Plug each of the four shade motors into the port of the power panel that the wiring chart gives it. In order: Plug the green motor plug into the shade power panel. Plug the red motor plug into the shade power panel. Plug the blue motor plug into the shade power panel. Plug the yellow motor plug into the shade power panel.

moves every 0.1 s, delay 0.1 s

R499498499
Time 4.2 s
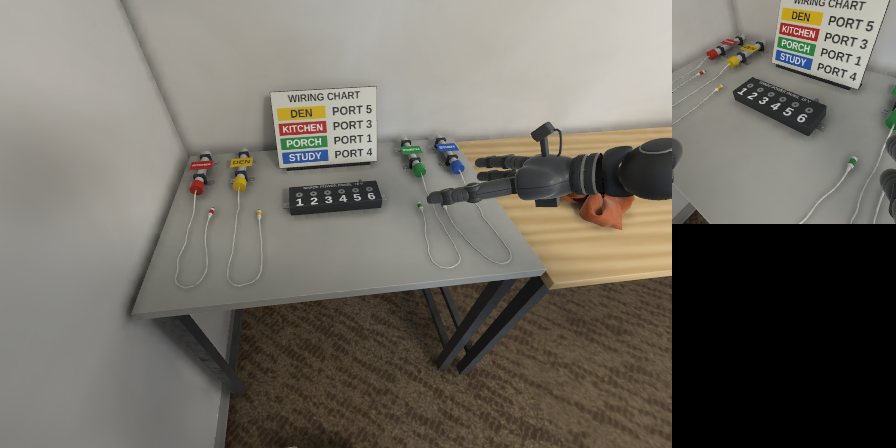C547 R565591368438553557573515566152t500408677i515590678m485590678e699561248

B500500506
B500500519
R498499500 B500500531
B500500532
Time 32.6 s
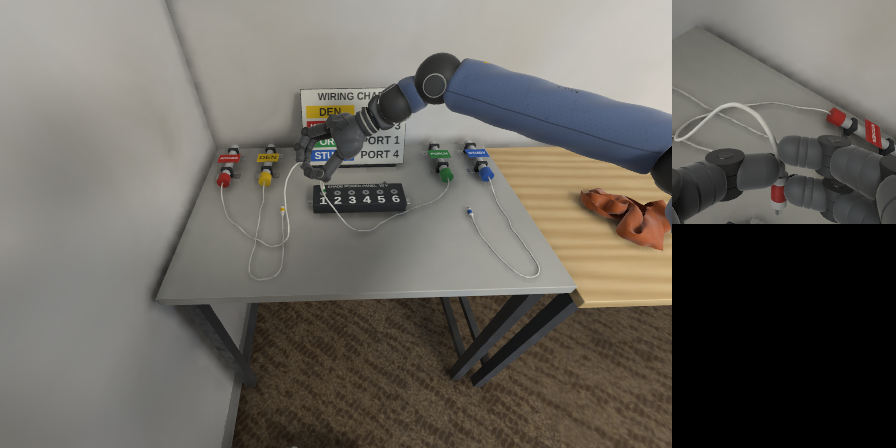C547 R485608407415552503482465592000t500486659i515505660m485511660e651570337

R548509513489519520500e543546445
R545514515490519520500e535545447
R538523515491518519500e526546451
R531532514491518518500e516547457
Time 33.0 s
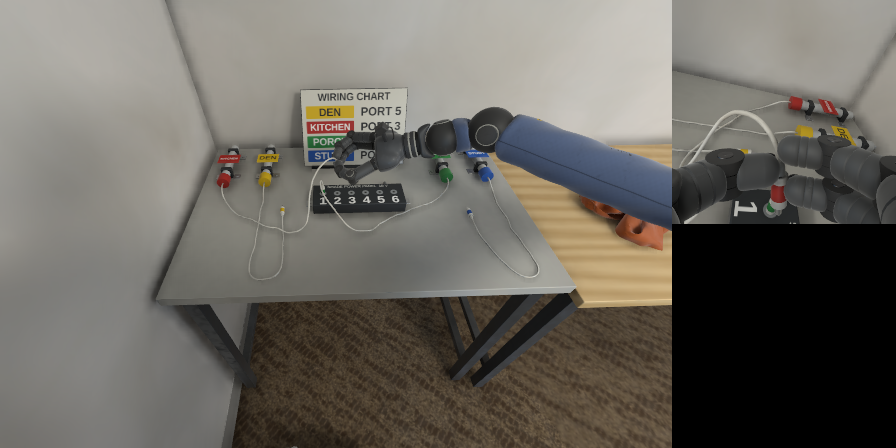C547 R505612414407529522517480596000t500486659i515505660m485511660e666587315

R520535511492517517500e508545464
R509533507493516516500
R501526504494513512500
R498518501496509508500
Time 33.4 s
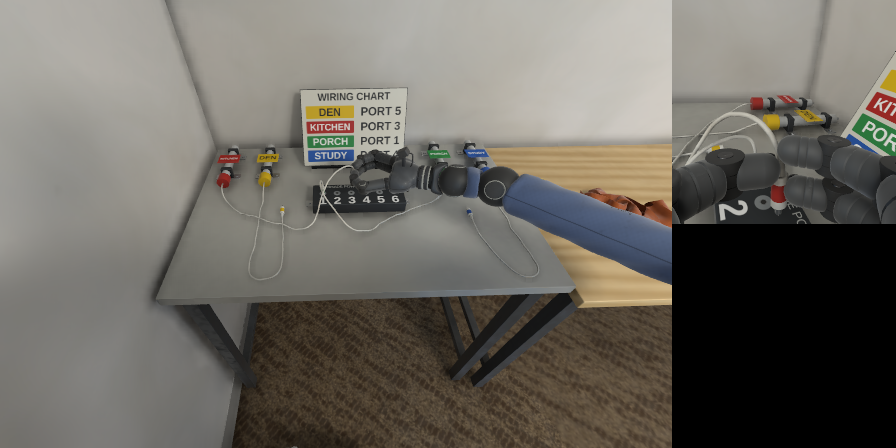C547 R513626419410512541541498591000t500486659i515505660m485511660e667604304

R497509500i500496498m500495498
R498504500500502502500t500505498m500496498
Rt500503498i500498499m500497498
hold
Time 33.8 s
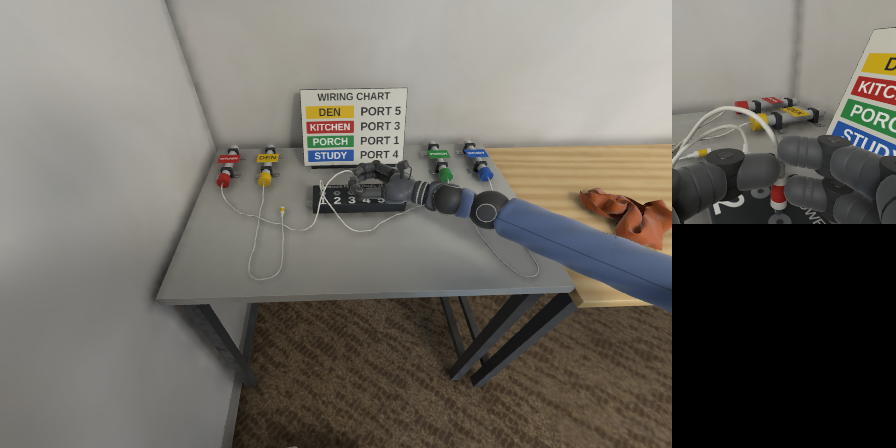C547 R513630420412509546547503588000t500486659i515505660m485511660e667608302

hold
Rm500497499
R498498499
R496498499
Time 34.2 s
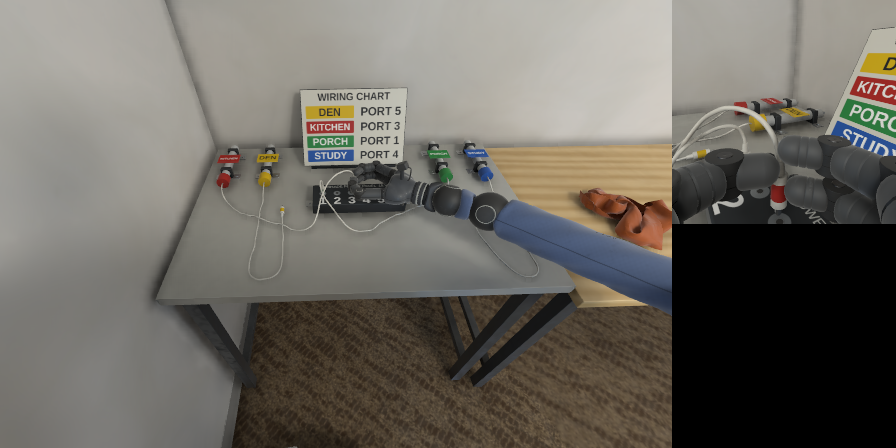C547 R513630420412508547547503588000t500485659i515505660m485512660e667608302

hold
hold
hold
Rt500505498i500496498m500496498
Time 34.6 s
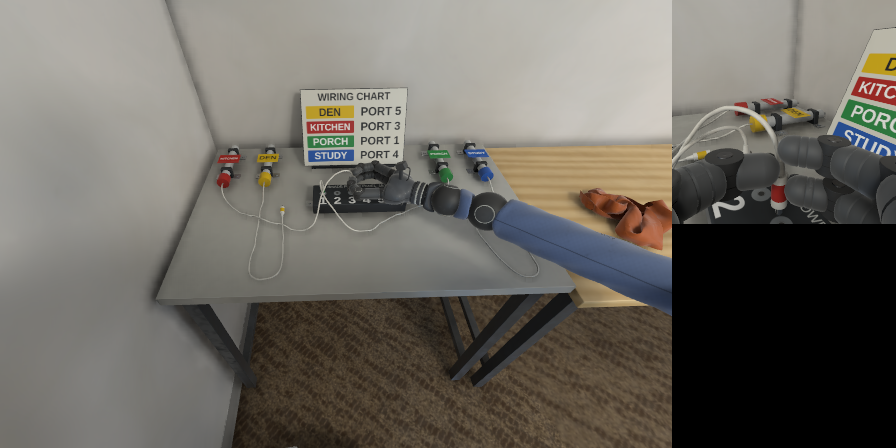C547 R512629420412508547547503588000t500485659i515505660m485512661e666608302

R499501500t500506497i500495498m500494497
R498503501
R498503501t500506497
R499503500501500501500
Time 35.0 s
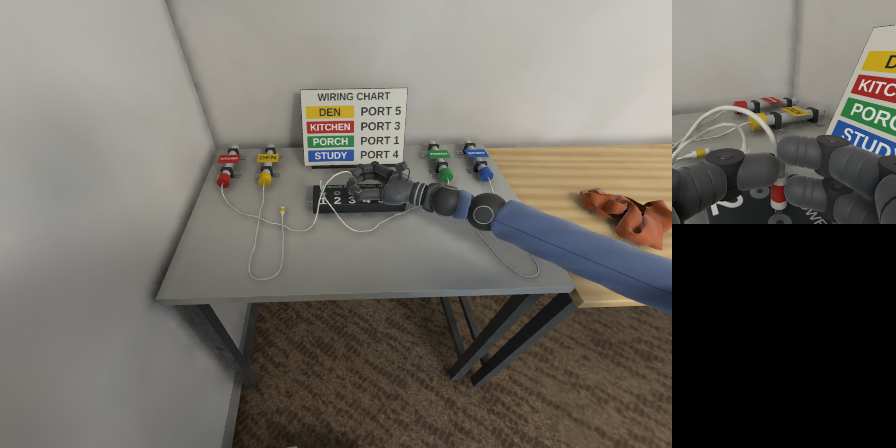C547 R512631420412508547547503588000t500486659i515504660m485511660e666609302

R499503500
R499503500
R499503500
R499504499
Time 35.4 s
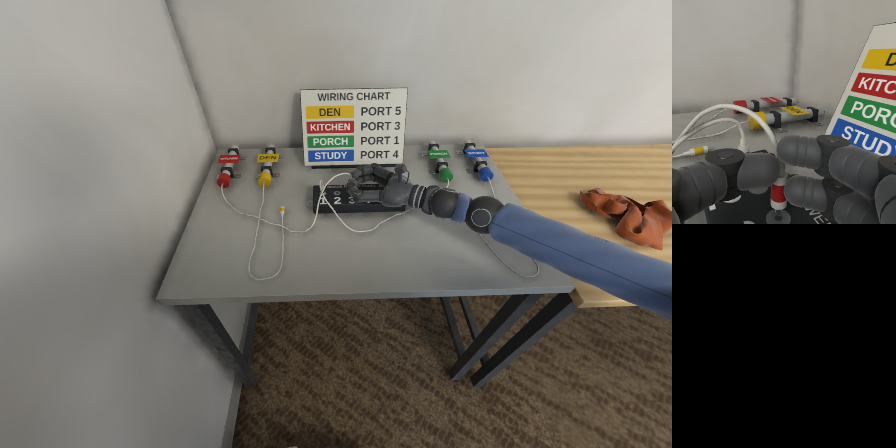C547 R512633420412507547547503588000t500486659i515504660m485511660e665610302

R499503499
R500502499
R500501499
R500502499
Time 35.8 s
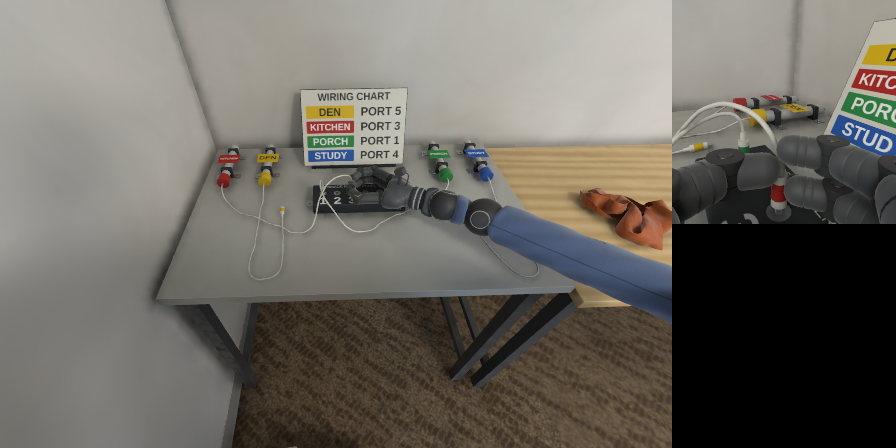C547 R512634420412507547547503588000t500486659i515504660m485511660e665611302

R500503499t500508496i500495497m500494497
R499504499t500509495i500494496m500493496
R499505499t500510494i500493496m500491496
R500506499t500511493i500492495m500490495
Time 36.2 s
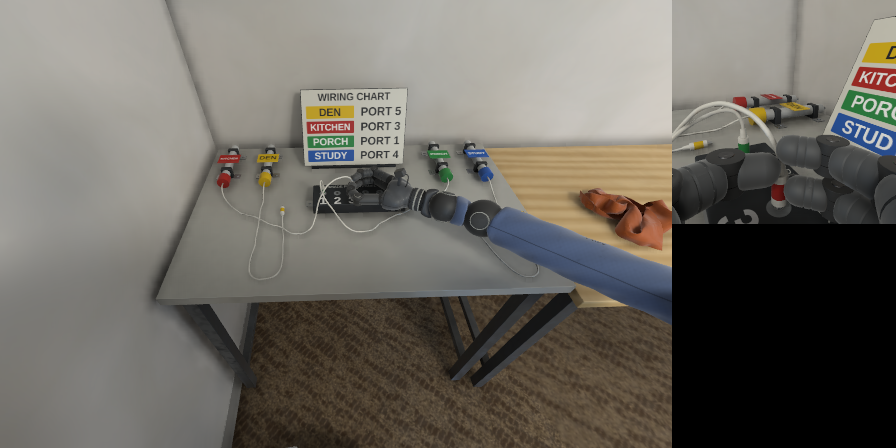C547 R512635421412507547547503588000t500486659i515504660m485511660e665612302

R500506499t500512493i500491495e500499500
R499507499t500513492i500491494m500489494
R499506499
R499507498
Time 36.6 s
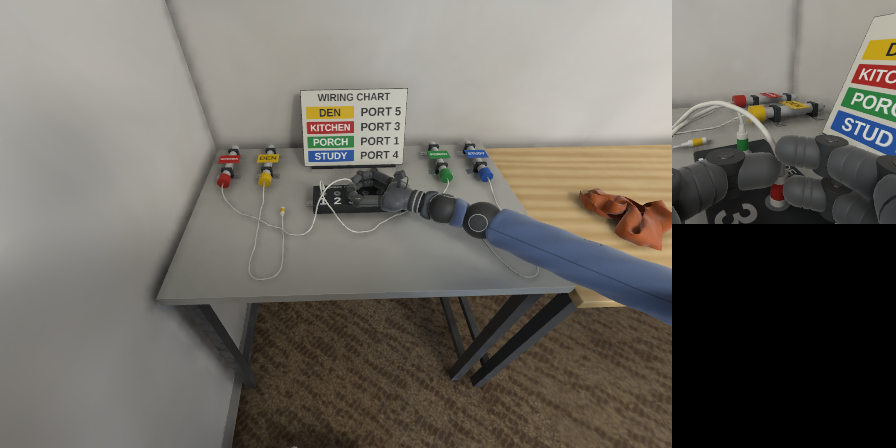C547 R512637421412507547547503588000t500486659i515503660m485511660e664612302

hold
hold
R500505498t500516490i500489493m500487493
R500503498t500518488i500487492m500485492
R500502498t500512491i500494494m500491494
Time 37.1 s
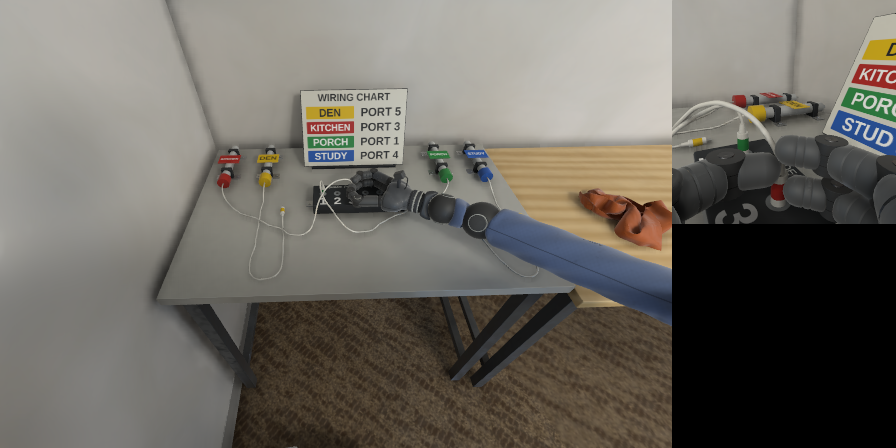C547 R512637421412507547547503588000t500486659i515503660m485511660e665612303

Rt500500498i500508499m500502498
Rt500491500i500518500m500510499
Rt500490501i500518501m500511500
Rt500491501m500509501
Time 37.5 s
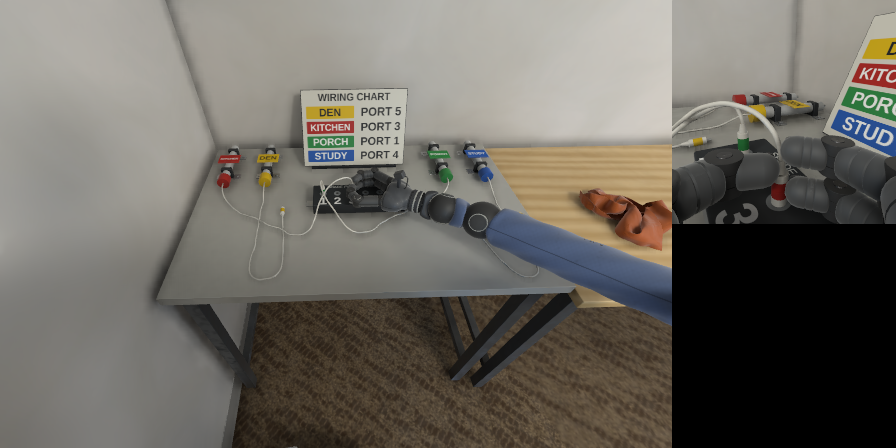C547 R512637421412507547547503588006t500484658i515510659m485514659e665612302

Rt500497500i500505501m500504501
Rt500500499i500501500
hold
R502498498
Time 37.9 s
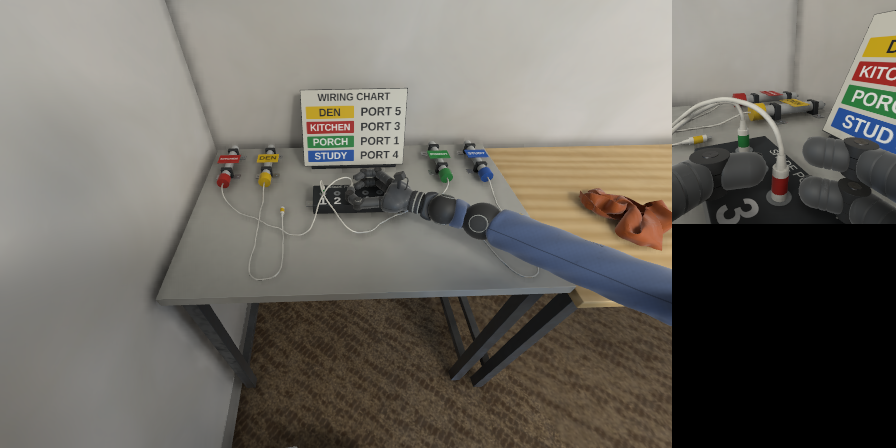C547 R512637420412507547547503588023t500476659i515522660m485522660e665612302

R506497496
R507496495
R507496494
R511495492
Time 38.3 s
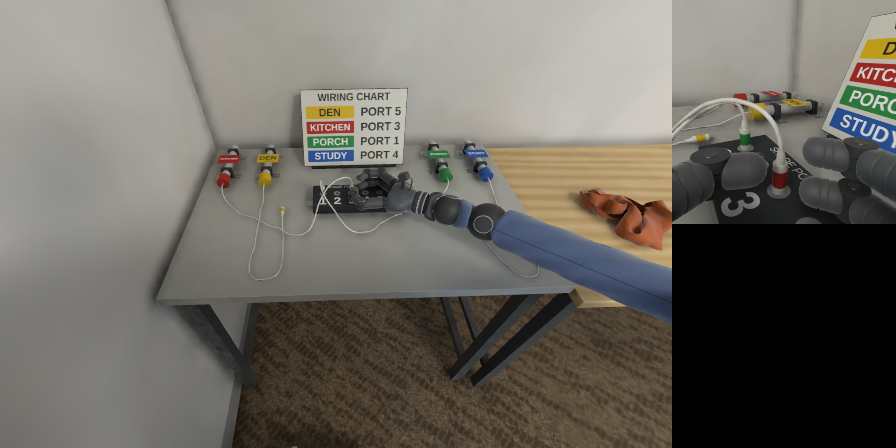C547 R515636419412507547547503588023t500477658i515522660m485522660e667611299

R517493490
R521487488502498498500
R522480487503495496500e519474490
R521474491505490492500
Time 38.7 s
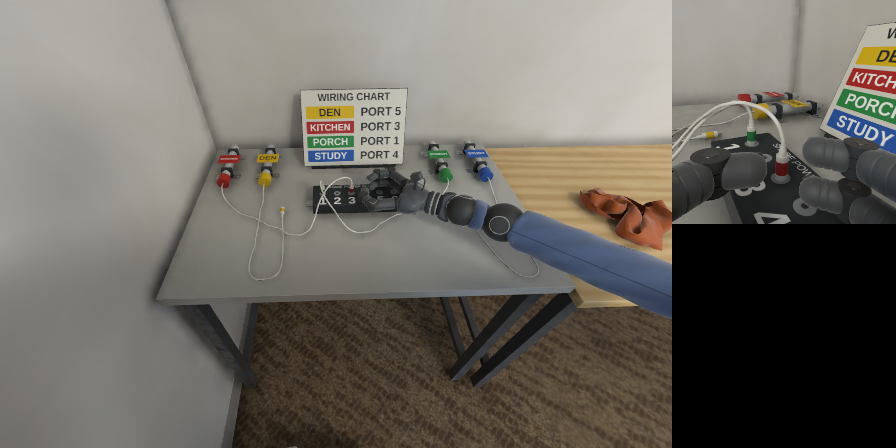C547 R524632414411509544544499590023t500477658i515522660m485522660e674604294

R518473495507486487500
R522479496509483484500
R529487496511480482500
R533493496511479482500
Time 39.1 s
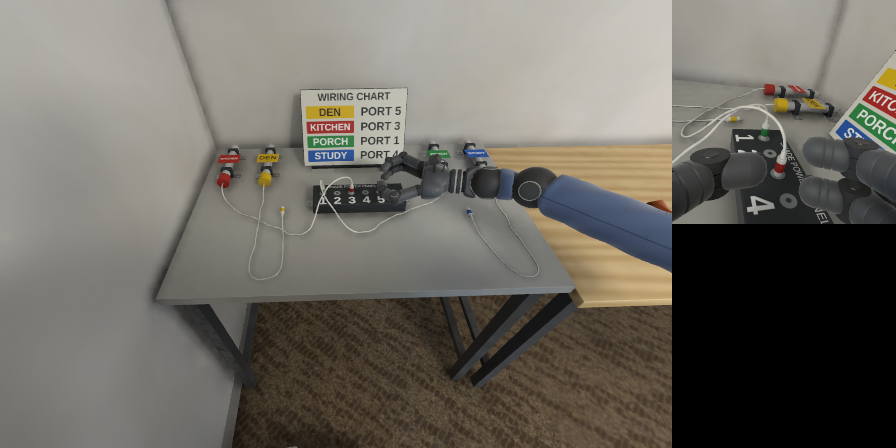C547 R532624412406521528525483595023t500477658i515522660m485522660e678591296

R533496496511480482500
R532498495511480481500
R531499495511480481500
R530499495510480481500
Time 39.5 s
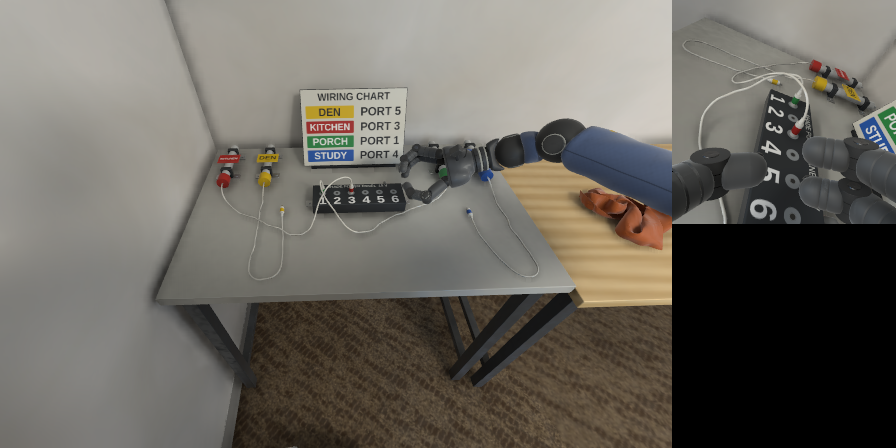C547 R548624409411544505486462592023t500477658i515522660m485522660e678571304

R531500495510480481500
R531500494510480481500
R532500494511479480500
R532501494511479479500e485455525
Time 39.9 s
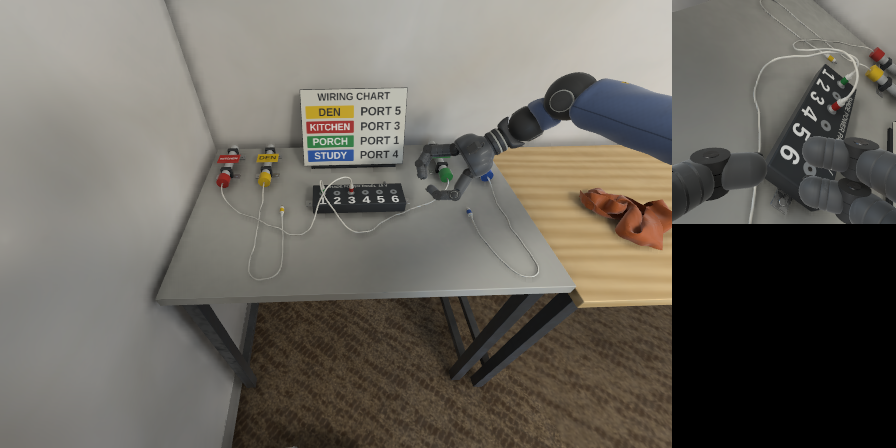C547 R563625407426566490451456576023t500477658i515522660m485522660e674554313

R530502494511479479500e485456522
R530503494511479480500
R531504493511479480500
R531505493511479480500
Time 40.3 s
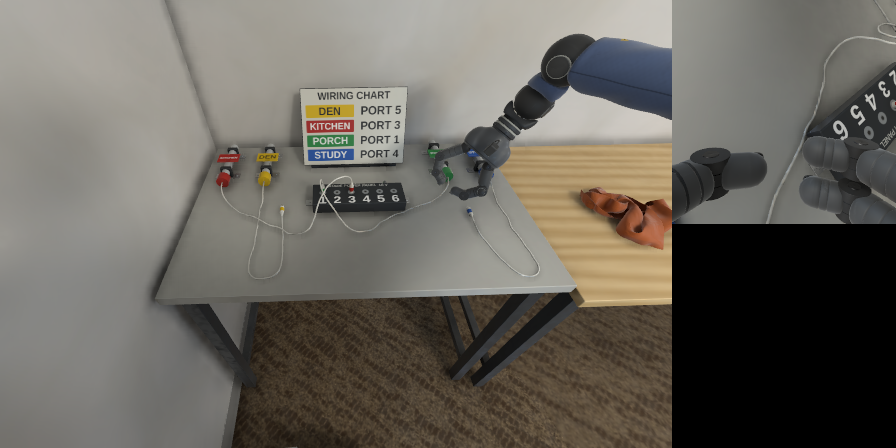C547 R577627404450586485421463550023t500477658i515522660m485522660e670538318

R530506493512479479500
R528508493512479479500e491472506
R528510493511479480500e490462504
R524513493510481481500e489459503
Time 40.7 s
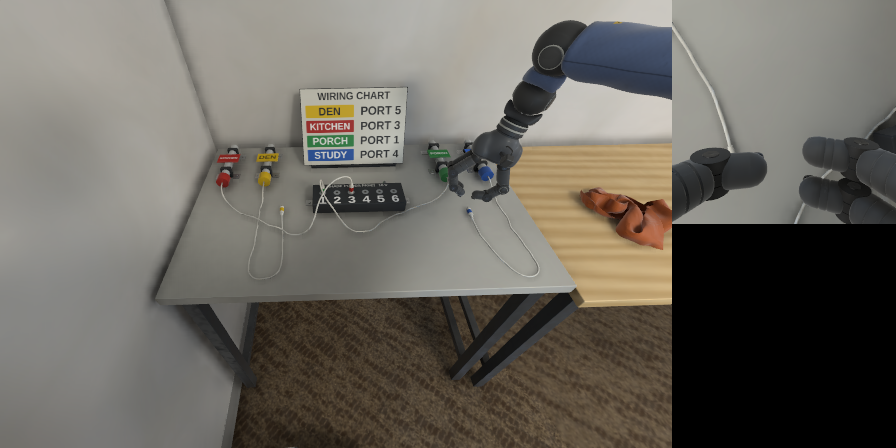C547 R591632402480597491403482518023t500477658i515522660m485522660e667526319

R519515494510483483500e489467503
R512513496508487487500e493484503
R506509498505492492500e495495504
R501505499502496496500e497501504
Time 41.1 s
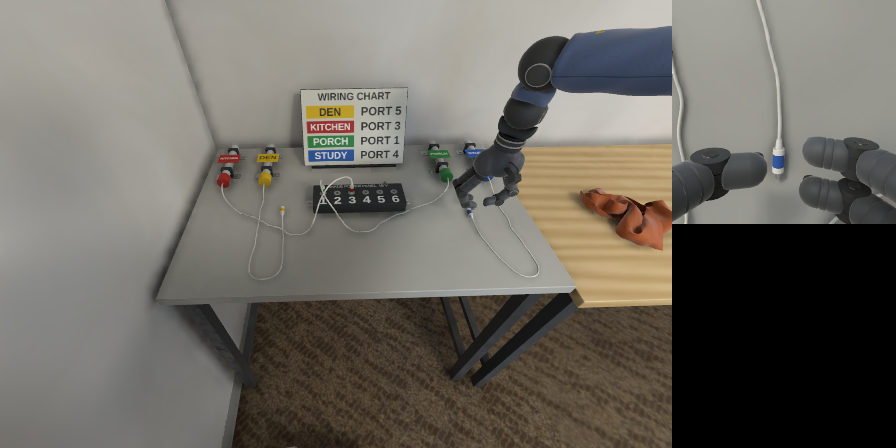C547 R598638401499600500400499498023t500477658i515522660m485522660e664517320

hold
hold
hold
hold
hold
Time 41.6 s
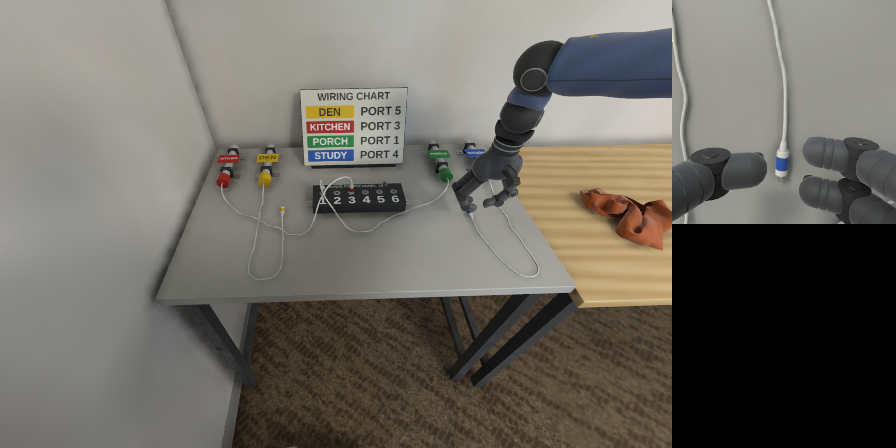C547 R597639401500600500400500496023t500477658i515522660m485522660e664517321

R500499499
hold
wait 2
R499504500
R499510502
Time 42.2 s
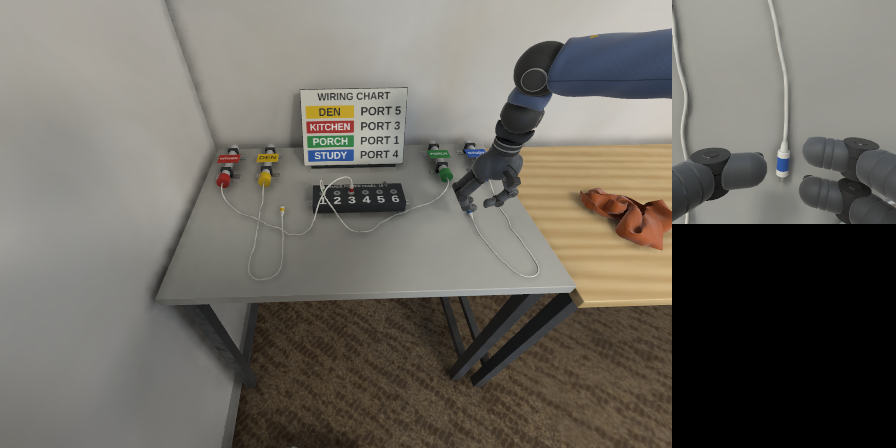C547 R598639401500600500400500496023t500477658i515522660m485522660e664517320

R499518502
R498522502501501500500
R499522501
R499517500500501500500e498509505
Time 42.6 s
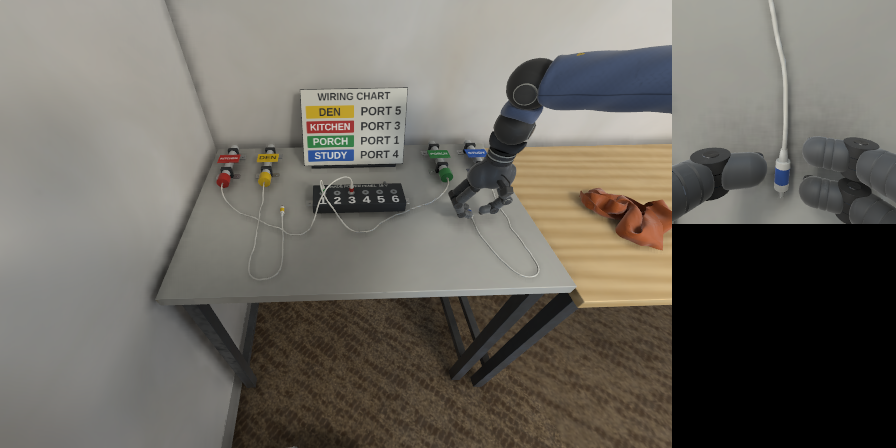C547 R597649402500600500400500497023t500477658i515522660m485522660e663523323

R499511499
R499506499
hold
hold
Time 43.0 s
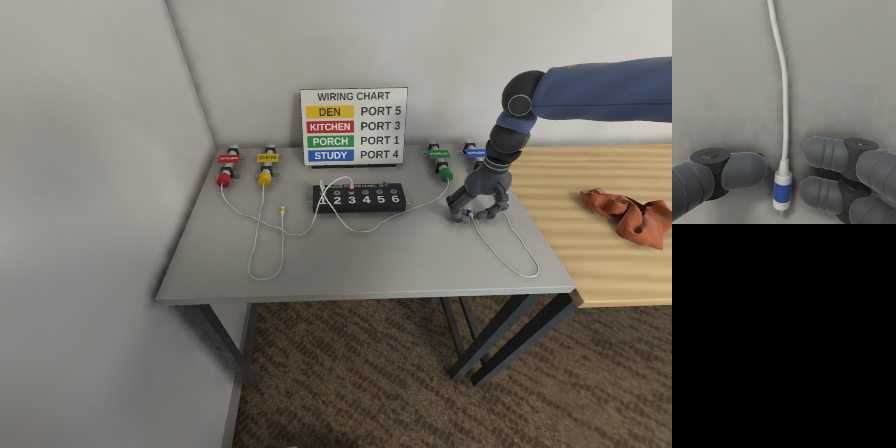C547 R598652402500600500400500498023t500477658i515522660m485522660e662524324

Rt500505500i500495500m500495500
hold
hold
Rt500503501i500496501m500496501
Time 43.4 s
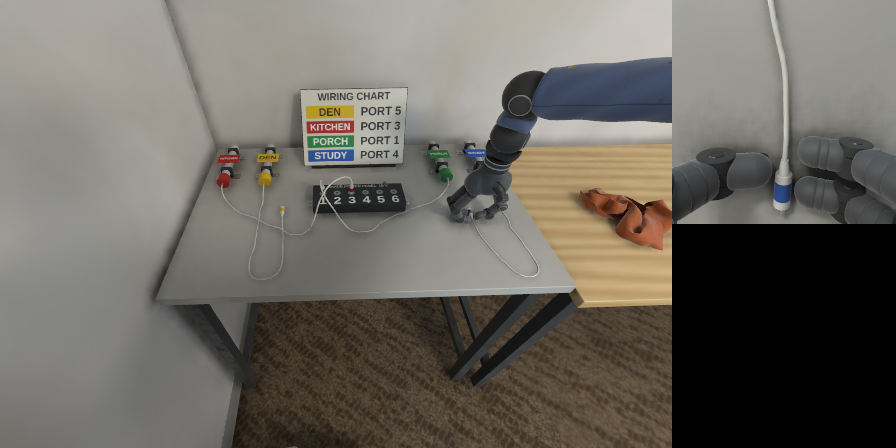C547 R598652402500600500400500498014t500481658i515518659m485518659e662524324

Ri500496501m500496501
Rt500503500i500496500m500495500
Rt500504500i500495500m500495500
Rt500504500i500495500m500495500
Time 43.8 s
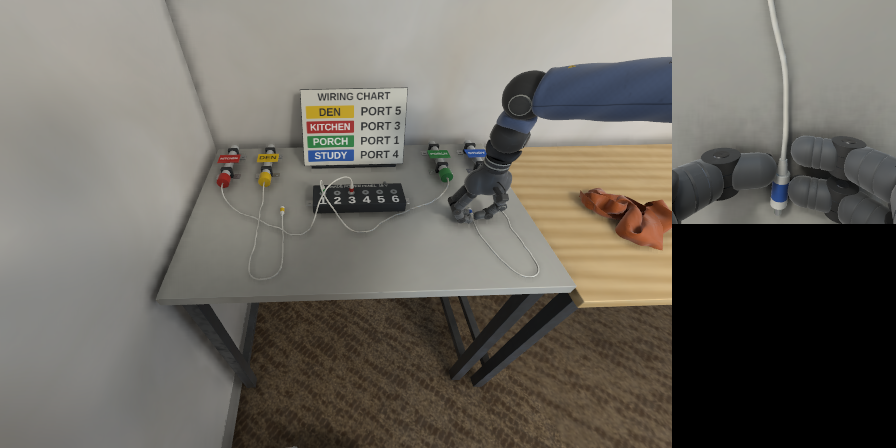C547 R598652402500600500400500498007t500484658i515513660m485513660e662524324

Rt500498500i500495500m500501500
Ri500495500m500501500
Rt500498500i500495500
Ri500495500
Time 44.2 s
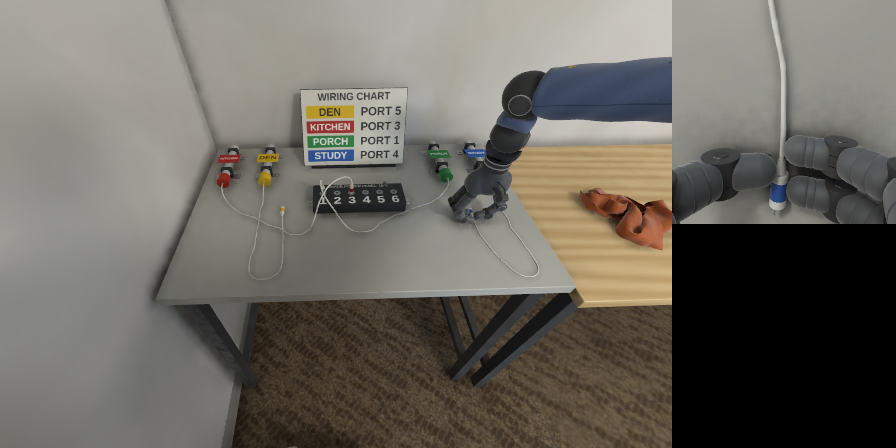C547 R598652402500600500400500498005t500483658i515508660m485513660e662524324

Ri500495500
Rt500502500i500500499m500499500
Rt500504499i500499499m500497499
Rt500507497i500497498m500495498
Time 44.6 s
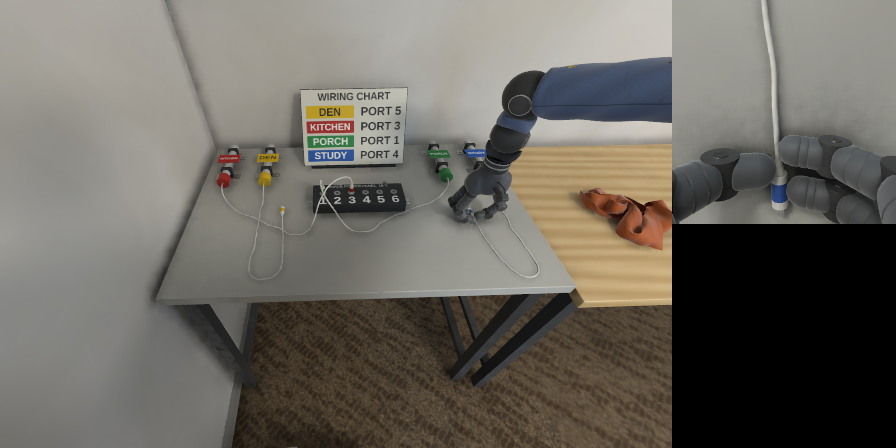C547 R598652402500600500400500498004t500483658i515506660m485513660e662524324

R499499498
R499495498i500496498m500495498
R499490499t500505498
R499485499t500504499i500498499m500496499
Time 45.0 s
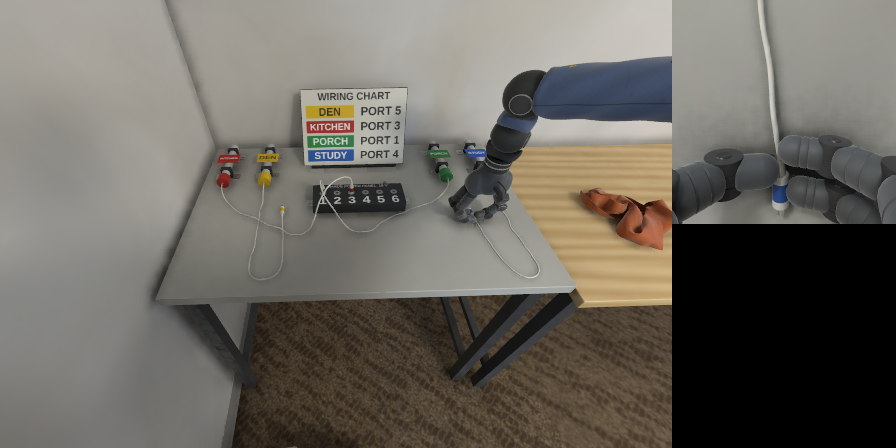C547 R598651402500600500400500498001t500485658i515505659m485513660e663523324

R499483499t500502499m500497499
R499484499i500498500
R499488499
R499493500t500503499i500498499
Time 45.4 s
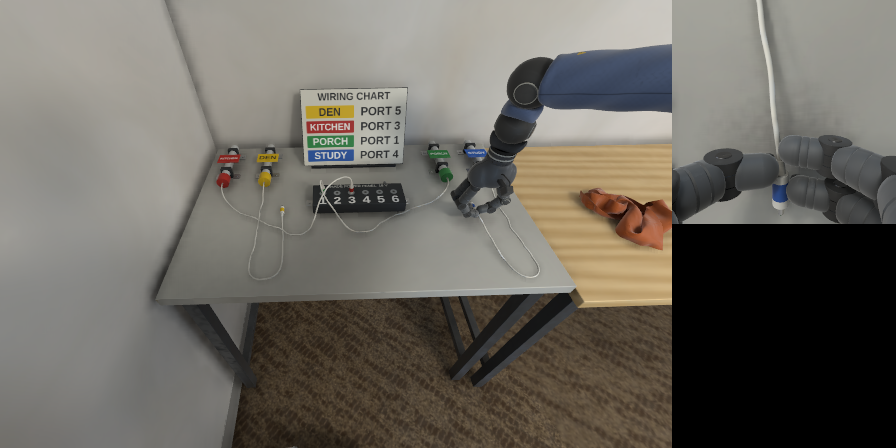C547 R598645402500600500400500498002t500485658i515505660m485513660e663521322

hold
hold
hold
R499495499499503501500
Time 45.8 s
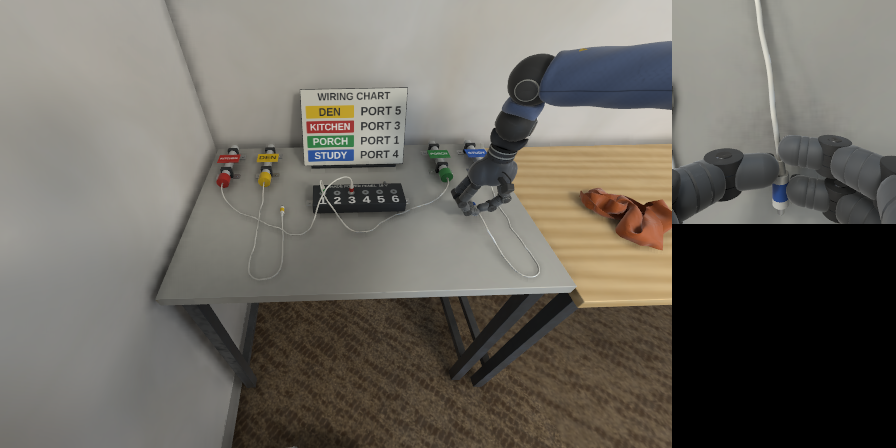C547 R598645402500600500400500498002t500485659i515505660m485513660e663521322

R498490499498505504500
R495483499495509508500
R492477499492513512500e505502495
R484473500490517515500e505503495
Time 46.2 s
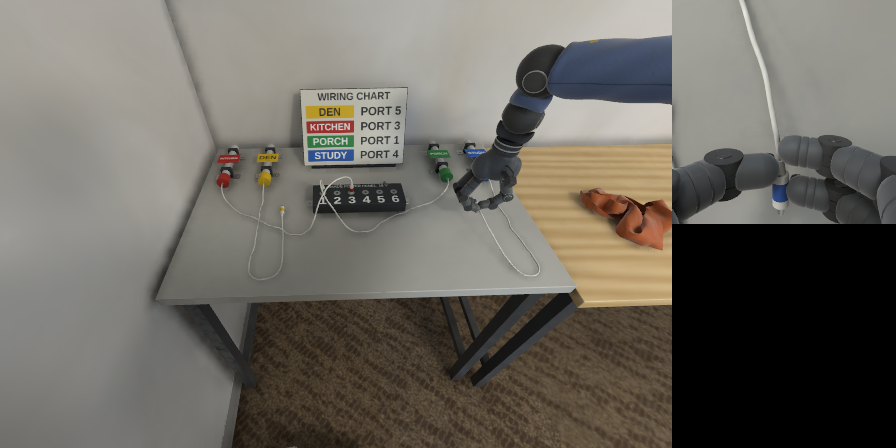C547 R596640402491600495401492508002t500485659i515505660m485513660e664521321

R476473499489519517500t500504498i500497498m500495498
R470477499488520518500t500505498
R468480499488520518500i500496498
R466484500488521519500t500506497m500494497
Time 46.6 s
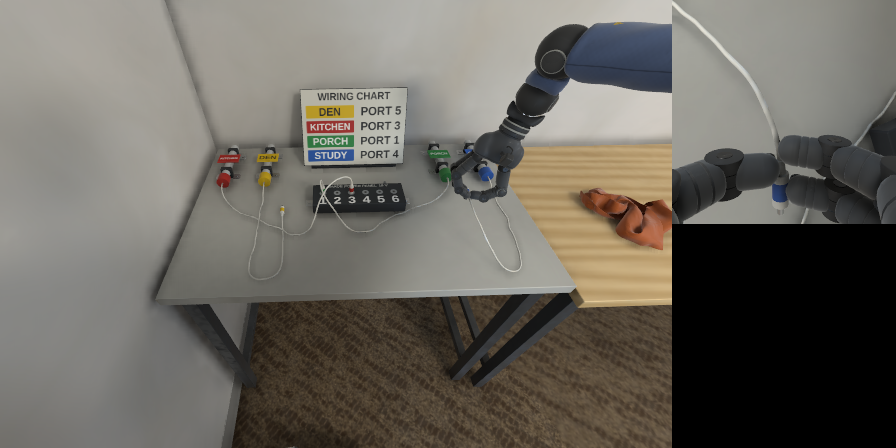C547 R583629401462591485414471542001t500486658i515505660m485513661e668526318

R464486501489521519500i500495498m500493497
R464489503489521519500t500506497e513533489
R463491505489520519500e512535489
R463493506489520519500i500496497e514540487
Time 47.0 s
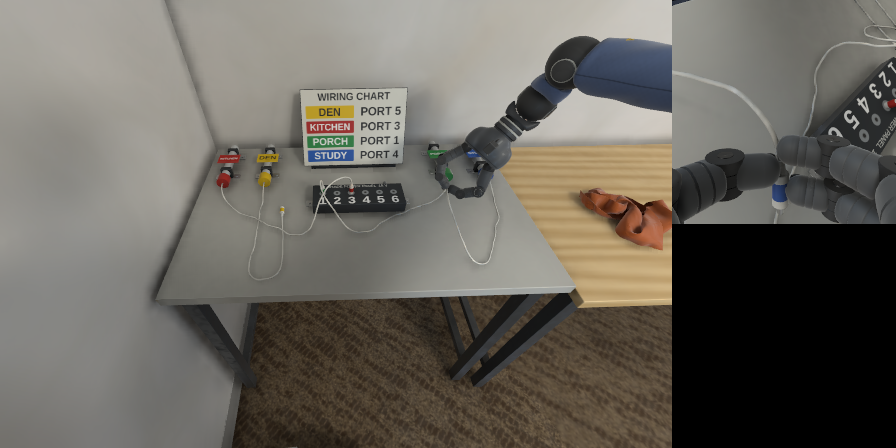C547 R568624403435575486440461570000t500486658i515504660m485512661e673538314

R462496507489521520500e514546483
R463497509489521520500e512546483
R463498510489521519500
R463499510489521519500
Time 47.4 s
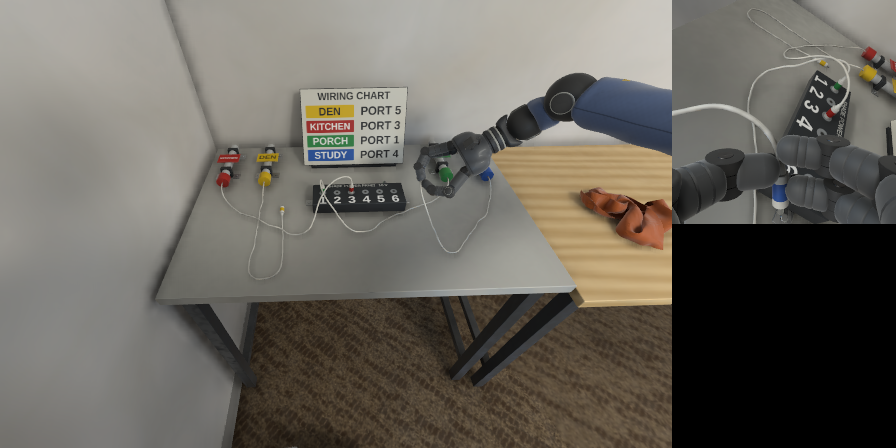C547 R552622408416554498475464590000t500486658i515504660m485512661e677556309

R463502510490521519500
R463503511490521519500
R463504512490521519500
R463507512489522520500e496548489
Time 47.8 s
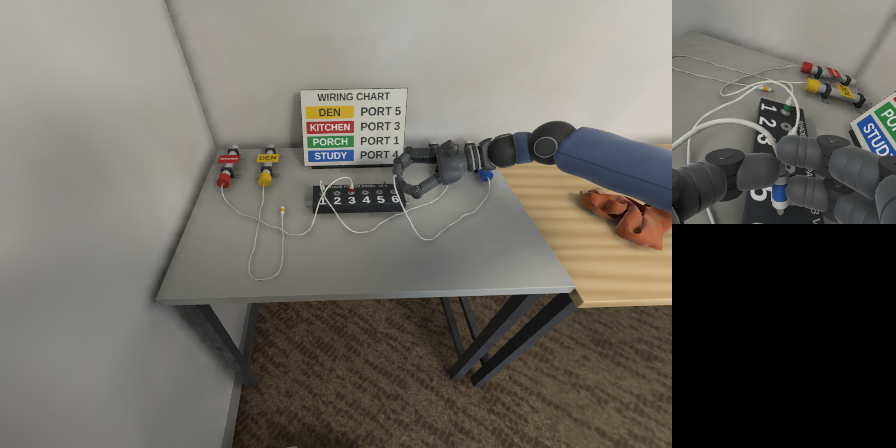C547 R536623413407532517510478597000t500486658i515504660m485512661e677575304

R464509512489522520500
R470512510490520518500
R478513508492518515500
R486512505494513511500
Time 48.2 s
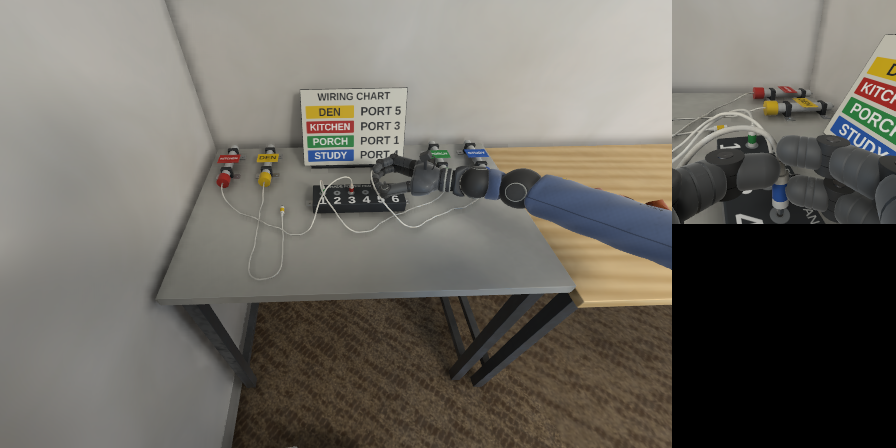C547 R525627419409514539539499592000t500486658i515504660m485512661e674592301

R492509502496509508500
Ri500496498m500494497
R498500499t500505497i500497498
Rt500503499i500498499m500496498
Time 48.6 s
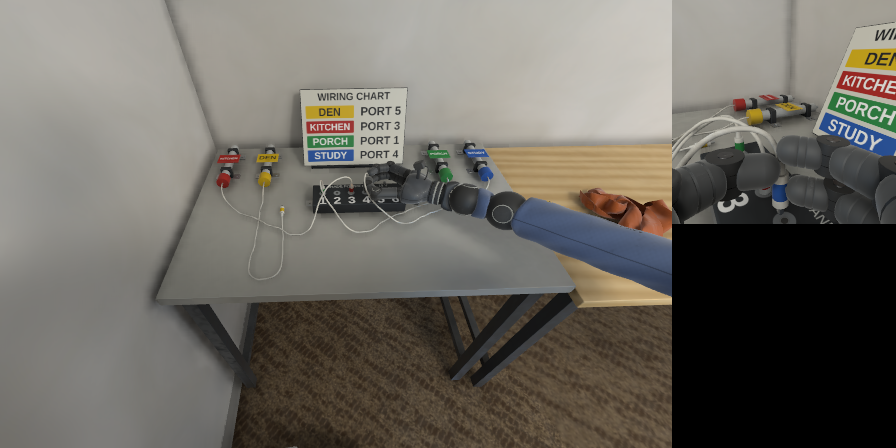C547 R523630420412509546546506588000t500486658i515504660m485512661e673598300

R498499499500501500500
R499499499
hold
Rt500504498
